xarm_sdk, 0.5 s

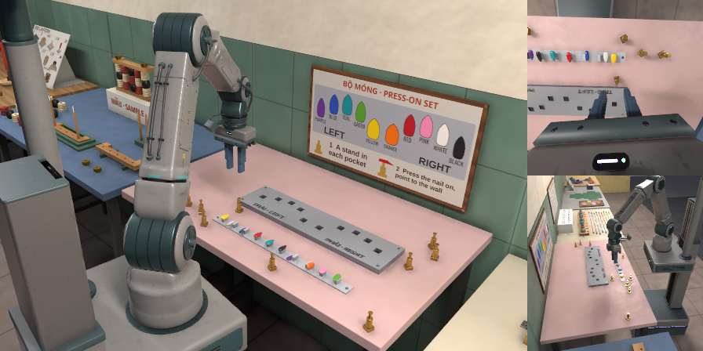R 445 292 979, 0 0 -100, -24 97 0, 30. Base. Camera -279 -731 1581, 56 69 -45, 78 -63 1
arm.set_servo_cartesian([444.5, 292.2, 978.7, -179.9, -0.3, -165.9])
arm.set_gripper_position(234)
base.move(0.0, 0.0, 0.0)

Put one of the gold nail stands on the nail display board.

arm.set_servo_cartesian([455.3, 305.6, 894.1, -180.0, -0.3, -161.9])
base.move(0.1, 0.0, 0.0)
